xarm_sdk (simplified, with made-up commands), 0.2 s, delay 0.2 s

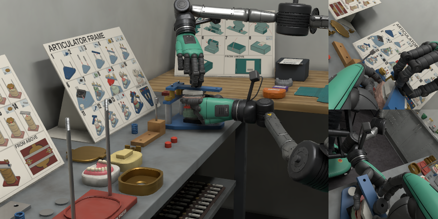R 609 -114 137, 1 -1 -100, -54 84 -1, 36, tips 15 21 124, 24 72 125, 6 72 125, -10 40 66, -22 39 59. L 606 -104 85, 79 -62 -1, -62 -79 0, 43, tips 14 -8 124, 14 -86 125, 6 -45 63, -10 -43 56, -22 -42 51. Base. Camera 94 1347 479, 37 -89 -27, -92 -38 -1
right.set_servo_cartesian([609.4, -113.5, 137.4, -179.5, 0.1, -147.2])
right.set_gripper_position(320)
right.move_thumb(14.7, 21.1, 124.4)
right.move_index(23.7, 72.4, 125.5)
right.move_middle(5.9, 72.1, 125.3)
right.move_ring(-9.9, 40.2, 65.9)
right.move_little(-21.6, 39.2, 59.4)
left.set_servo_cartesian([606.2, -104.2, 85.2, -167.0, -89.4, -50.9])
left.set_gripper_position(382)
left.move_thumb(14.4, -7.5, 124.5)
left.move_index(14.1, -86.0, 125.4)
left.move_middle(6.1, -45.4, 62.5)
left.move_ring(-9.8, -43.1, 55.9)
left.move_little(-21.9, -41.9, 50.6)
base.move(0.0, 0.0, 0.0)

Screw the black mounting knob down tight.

right.set_servo_cartesian([609.1, -112.8, 137.4, -179.5, 0.1, -147.5])
right.set_gripper_position(229)
right.move_thumb(14.7, 26.1, 124.4)
right.move_index(23.7, 67.4, 125.5)
right.move_middle(5.9, 67.1, 125.3)
right.move_ring(-10.0, 39.8, 65.4)
right.move_little(-21.2, 39.0, 58.9)
left.set_servo_cartesian([605.9, -104.1, 85.8, -169.4, -89.4, -48.5])
left.set_gripper_position(246)
left.move_thumb(17.3, -26.6, 123.3)
left.move_index(15.9, -67.3, 124.3)
left.move_middle(6.2, -45.0, 62.7)
left.move_ring(-9.9, -43.0, 55.8)
left.move_little(-21.4, -41.5, 50.9)
base.move(0.0, -0.1, 0.0)
